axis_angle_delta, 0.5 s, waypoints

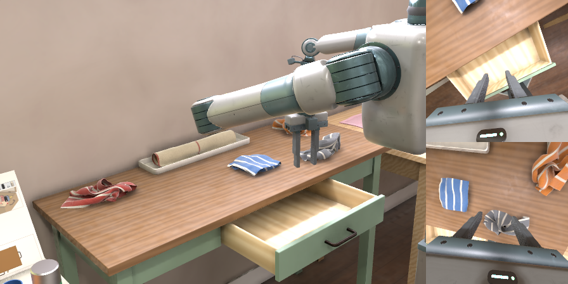R 687 -315 1022, 0 17 -99, -1 -99 -17, 85. L 404 0 984, 0 0 -100, -37 -93 0, 49. Base. Camera -589 1182 1622, 73 -59 -34, -64 -77 -4

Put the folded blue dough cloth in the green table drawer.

right position: 2.1 -3.6 0.5; rotation: -1.00 -0.01 0.00 9.4; gripper: 8.8
left position: 4.7 0.1 1.3; rotation: -0.01 -0.01 1.00 21.0
base: 0.0 0.0 0.0
